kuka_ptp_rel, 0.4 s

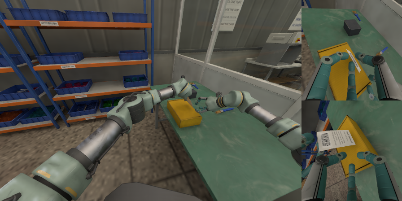R joints 78 39 -71 71 -107 59 -31, 730 -202 146, 56 49 -67, -50 -44 -74, 31, tips 0 -24 146, 20 12 147, -20 12 146. L joints 89 -7 -83 44 -147 56 -11, 794 -112 208, 79 -26 -56, 20 -75 63, 20, tips 0 18 147, 15 -9 146, -15 -9 146. Torso joints 305. Base. Camera 116 14 561, 83 16 -54, 19 -98 0

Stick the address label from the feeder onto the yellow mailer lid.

R: GRIP(31.7)
L: PTP_REL {A1 -0.01, A2 -0.09, A3 0.01, A4 -0.12, A5 0.00, A6 -0.02, A7 -0.01}
L: GRIP(19.9)
L: SET_middle({middle_x -0.1, middle_y 0.0, middle_z 0.9})
